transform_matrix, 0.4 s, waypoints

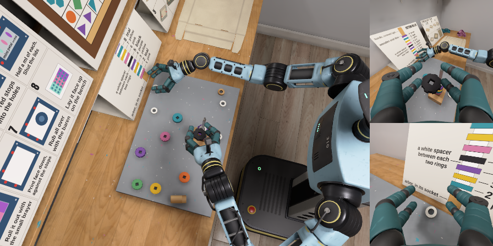R 749 -182 79, 80 47 -37, 50 -86 0, 60, tips 19 -38 131, 19 38 131, -19 38 131, -19 -38 131. L 499 70 301, 43 -82 -38, -88 -47 0, 34, tips 19 25 131, 19 -25 131, -19 -27 131, -19 28 132. Base. Camera 463 433 1264, 9 -37 -93, -97 -26 1
right matrix: 0.322 0.502 0.803 0.749 0.189 -0.865 0.465 -0.182 0.928 0.002 -0.373 0.079; gripper: 0.060; thumb: 0.019 -0.038 0.131; index: 0.019 0.038 0.131; middle: -0.019 0.038 0.131; ring: -0.019 -0.038 0.131
left matrix: 0.179 -0.884 0.432 0.499 -0.338 -0.468 -0.816 0.070 0.924 0.000 -0.383 0.301; gripper: 0.034; thumb: 0.019 0.025 0.131; index: 0.019 -0.025 0.131; middle: -0.019 -0.027 0.131; ring: -0.019 0.028 0.132
base: 0.000 0.000 0.000

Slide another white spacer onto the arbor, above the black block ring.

right matrix: 0.320 0.505 0.802 0.749 0.189 -0.863 0.468 -0.183 0.929 0.002 -0.371 0.078
left matrix: 0.184 -0.872 0.453 0.497 -0.325 -0.489 -0.809 0.002 0.928 0.001 -0.374 0.303; middle: -0.019 -0.019 0.129; ring: -0.019 0.018 0.130
